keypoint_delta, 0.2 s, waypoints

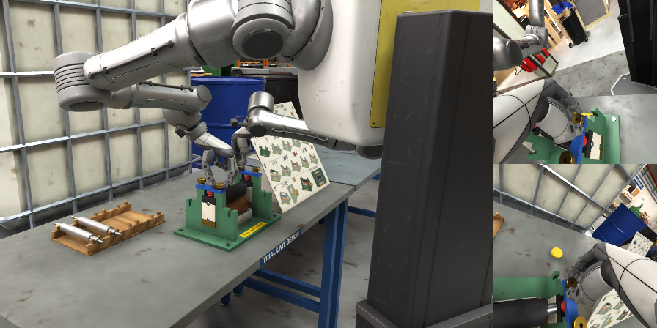R -14 361 1333, 0 100 0, -42 0 91, 17, tips 16 33 134, 26 67 135, 6 66 134, -11 47 60. L -69 361 1128, 0 100 1, -100 0 -8, 16, tips 16 -34 134, 26 -66 135, 6 -66 135, -11 -47 60. Base. Camera 539, 1 26 97, 100 -2 0

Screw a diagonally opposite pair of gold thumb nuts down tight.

R500500500494500512507500485t502525491i498490497m500493497r500500500 L501499501514500501485500498t500475491i498511496m500511495r500501500 B500500500
